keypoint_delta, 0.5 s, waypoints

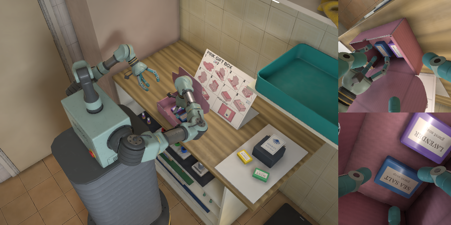R 23 1333 1144, 0 100 0, 82 0 57, 69, tips 0 -43 146, 37 21 147, -37 21 146. L -166 1225 1279, 54 74 -39, -43 65 63, 82, tips 0 49 146, 42 -24 146, -42 -25 147. Base. Camera 2191, -4 76 65, 100 5 0

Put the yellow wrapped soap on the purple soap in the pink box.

R531441446508500478495501519t500495501i503502500m496503500 L500499499498504504503499499t500500500i500500500m500500500 B500500500
